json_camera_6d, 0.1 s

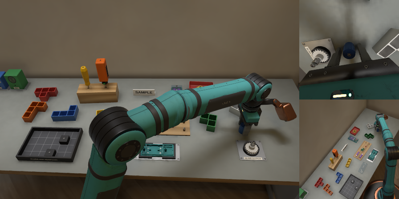R 394 119 1047, 5 73 68, 0 -68 73, 50. Base. Camera 846, -5 -73 -68
{"arm": {"position": [0.394, 0.119, 1.047], "rotation": [-0.999, 0.042, 0.033, -0.004, -0.679, 0.734], "gripper": 0.050}, "base": [0.000, 0.000, 0.000]}

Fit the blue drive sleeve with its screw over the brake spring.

{"arm": {"position": [0.395, 0.119, 1.047], "rotation": [-0.999, 0.042, 0.033, -0.005, -0.684, 0.729], "gripper": 0.024}, "base": [0.000, 0.000, 0.000]}
